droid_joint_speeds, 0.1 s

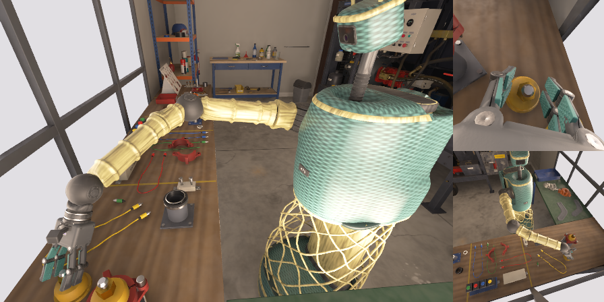R joints 100 14 69 65 112 41 -8, 1011 115 77, 37 48 -79, 79 -61 0, 59. Torso joints 583. Base. Camera 700 552 651, -27 -82 -51, -95 31 1

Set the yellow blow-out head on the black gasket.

[-0.01, 0.00, 0.01, -0.01, 0.01, 0.01, -0.01, 0.83, 0.000, 0.000, 0.000, 0.00]
